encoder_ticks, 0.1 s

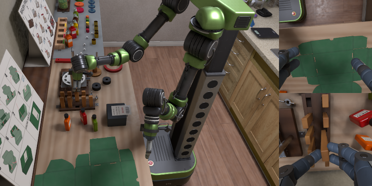R joints -30 44 60 -40 -111 -73, 666 30 167, 15 4 -99, -6 100 3, 8, tips 0 -13 145, 12 11 146, -12 12 146. L joints 42 10 135 -25 -110 -158, 342 510 262, 0 0 -100, 17 99 0, 90, tips 0 54 145, 12 -53 147, -12 -53 147. Torso joints 687. Base. Camera 550 1103 1170, -17 -70 -69, -98 15 9
1711,2546,2735,1591,790,1214,8,0,-13,145,12,11,146,-12,12,146,2521,2164,3588,1763,794,253,90,0,54,145,12,-53,147,-12,-53,147,687,0,0,2048

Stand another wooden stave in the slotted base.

1745,2511,2904,1601,770,1047,0,0,-4,142,12,2,143,-12,4,143,2521,2164,3587,1762,794,253,90,0,55,145,12,-53,146,-12,-53,146,687,0,0,2048
